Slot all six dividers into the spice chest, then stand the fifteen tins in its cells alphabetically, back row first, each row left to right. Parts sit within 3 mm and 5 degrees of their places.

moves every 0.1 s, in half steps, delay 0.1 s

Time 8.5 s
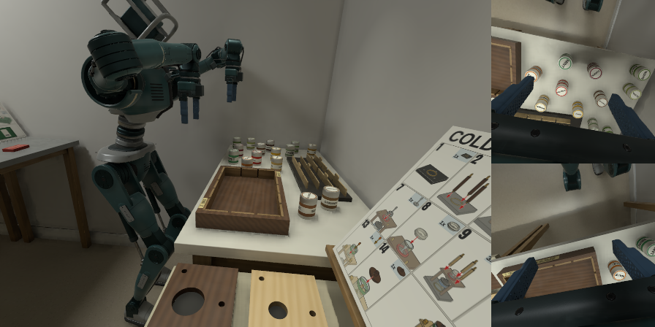C519 R453534453501600500509500600110e431491382 L485519512500600501510499600110e463468584

hold
B502498498
B506494494
B512489488
B518483482
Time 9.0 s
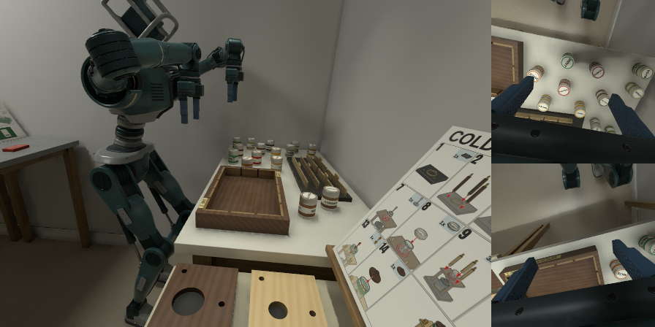C519 R454534449501600500511500599110e431491378 L487519507500600500512500599110e467468580

B523477477
B527472472
B531469469
B534467465
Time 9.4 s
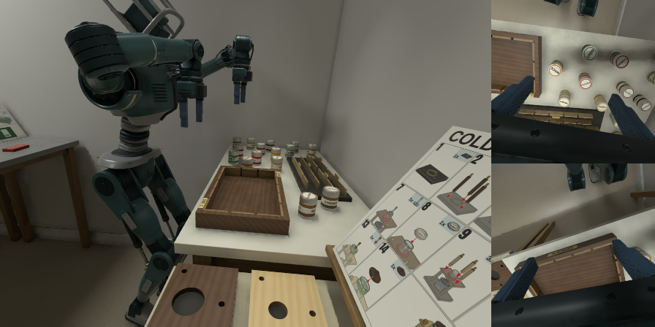C519 R459534433501600500518500598110e431491367 L496519489500600500519500598110e479468566

B535465464
B535464463
B535464464
B534466465
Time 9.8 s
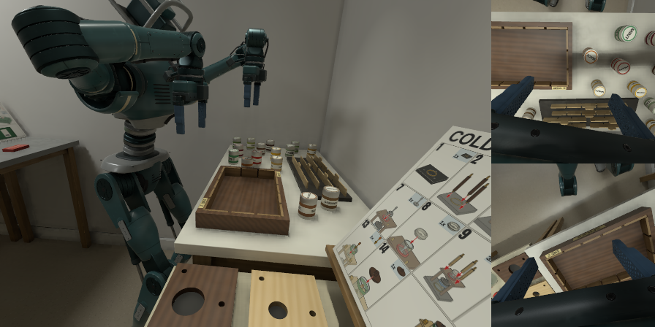C519 R465534407501600500529500596110e429491345 L507519458500600501530499596110e499468537

B532468467
B529471470
B524475474
B520480479
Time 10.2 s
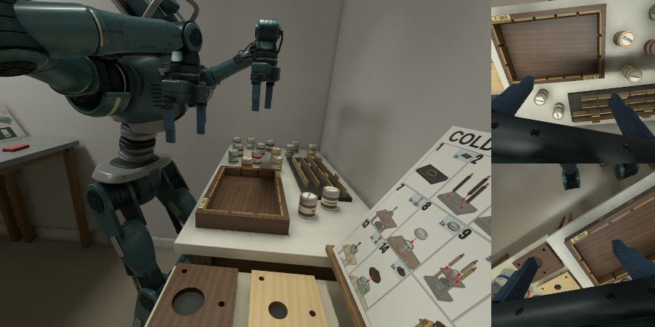C519 R467534382501600500539499592110e423491321 L515519428500600501540499592110e516468503

B515485484
B510491490
hold
hold
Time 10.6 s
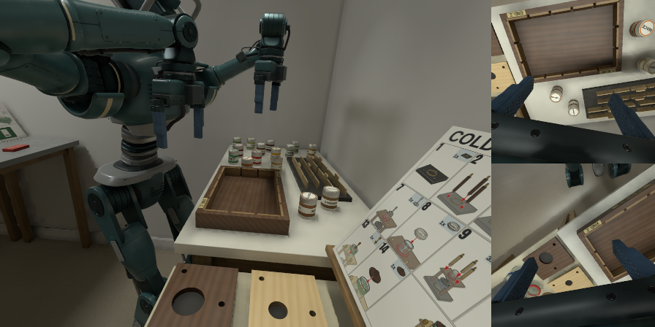C519 R467534374501600500542499591110e422491315 L516519418500600501543499590110e520468494

hold
hold
hold
hold
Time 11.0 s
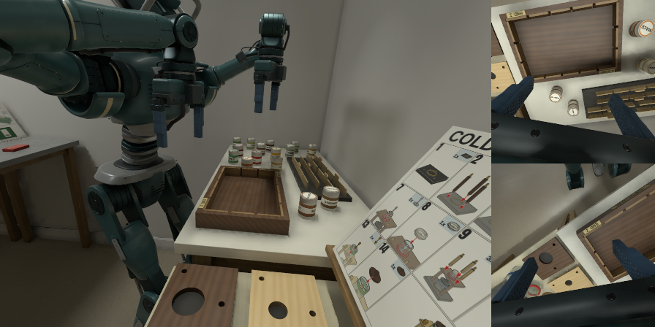C519 R467534375501600500542500591110e422491315 L516519419500600501543499590110e520468494

hold
E502500
E515497
E534493
E544490
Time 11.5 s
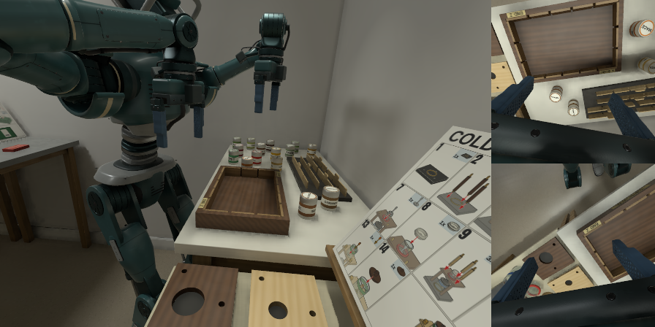C519 R467534375501600500542500591110e422491315 L516519419500600500543499590110e520468494

E536492
hold
hold
hold
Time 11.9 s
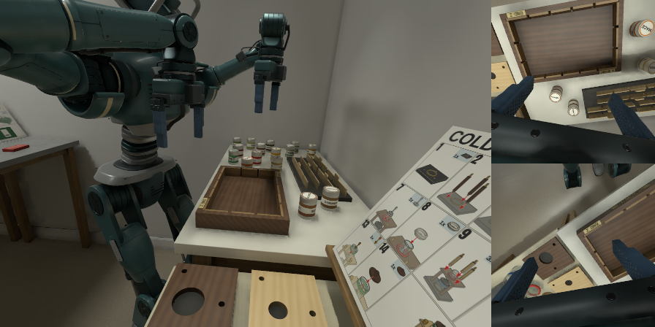C519 R467534375501600500542500591110e422491315 L516519419500600500543499590110e520468494

hold
hold
hold
R490498489500502500500 L510500511500506500460
R480496475500506500500 L524500524500514500460
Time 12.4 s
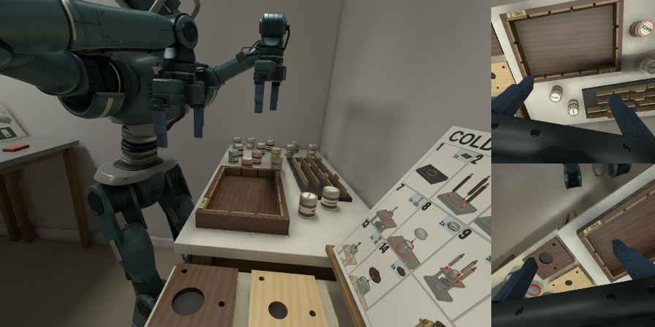C519 R466534374501600500543500590110e420491315 L517519420500600501544499590110e521468495

R464490455500510500500 L540500544500524500460
R450488439500512500500 L552500556500534500460
R442486432500514500500 L559500563500538500460
R442486428500514502500 L561500565500536500460e499520555
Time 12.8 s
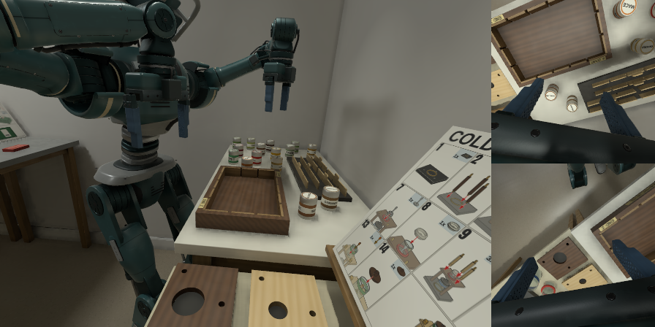C519 R456531361501600500551499586110e401495313 L528519432500600500564500577074e522473506

R442486428500514502500 L561500565500536498460e494516552
R442486428498516502500 L561500565502538498460e494518548
R442486430498514502500 L561500565502538500467e495520541
R447486434500514502500 L561502565500538500500e494520539
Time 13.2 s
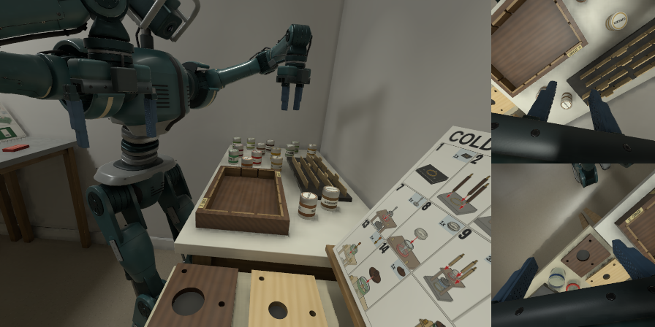C519 R443528346500600500560499580110e379500316 L542519446500600500583499556038e521478517

R459490450500510500500 L561506565500538500500
R474494468498506500500 L561510563502538500500
R489496484 L561518563502538498500
L561530565500538498500
